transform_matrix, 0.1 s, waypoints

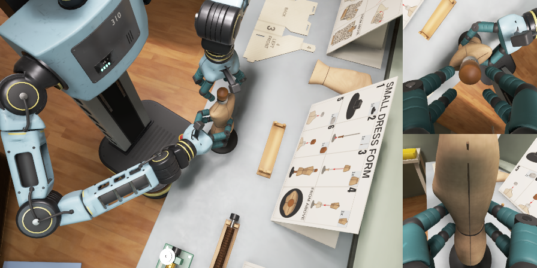R 418 45 152, 14 94 -30, 99 -15 0, 36, tips 18 -28 131, 19 25 131, -19 28 131, -19 -28 131. L 403 61 303, 0 0 -100, -55 -83 0, 40, tips 18 28 131, 19 -28 131, -19 -27 131, -19 27 131. Base. Camera 625 -276 961, -26 29 -92, 82 57 -6
right matrix: 0.044 0.989 0.143 0.418 0.292 -0.149 0.945 0.045 0.955 0.000 -0.296 0.152; gripper: 0.036; thumb: 0.018 -0.028 0.131; index: 0.019 0.025 0.131; middle: -0.019 0.028 0.131; ring: -0.019 -0.028 0.131
left matrix: 0.833 -0.554 -0.001 0.403 -0.554 -0.833 0.003 0.061 -0.003 -0.002 -1.000 0.303; gripper: 0.040; thumb: 0.018 0.028 0.131; index: 0.019 -0.028 0.131; middle: -0.019 -0.027 0.131; ring: -0.019 0.027 0.131
base: 0.000 0.000 0.000

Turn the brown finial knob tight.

right matrix: 0.048 0.988 0.144 0.419 0.287 -0.152 0.946 0.046 0.957 -0.004 -0.291 0.151; gripper: 0.022; thumb: 0.019 -0.018 0.129; index: 0.019 0.008 0.125; middle: -0.019 0.012 0.127; ring: -0.019 -0.011 0.126
left matrix: 0.922 0.388 0.002 0.401 0.388 -0.922 0.000 0.043 0.002 0.001 -1.000 0.303; middle: -0.019 -0.026 0.131; ring: -0.019 0.028 0.131
base: 0.000 0.001 0.000
